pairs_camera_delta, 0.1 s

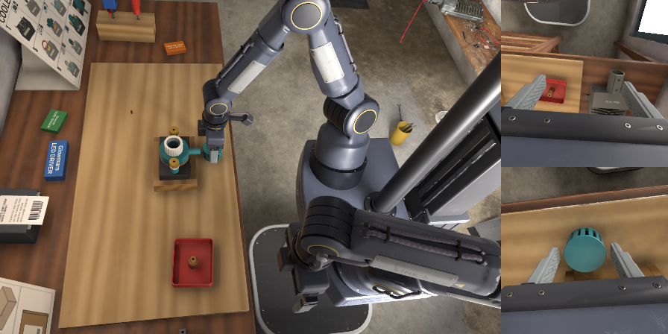R -111 -58 1160, -13 51 85, 10 86 -50, 73. L 80 200 734, -12 52 84, 12 85 -51, 110. Base. Camera 1013, 12 -52 -84

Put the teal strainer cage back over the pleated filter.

R: position x=+1 y=+0 z=+0 grip=-40 | L: position x=+0 y=+0 z=+0 | base forward=+0 left=+0 turn_left=+0.0
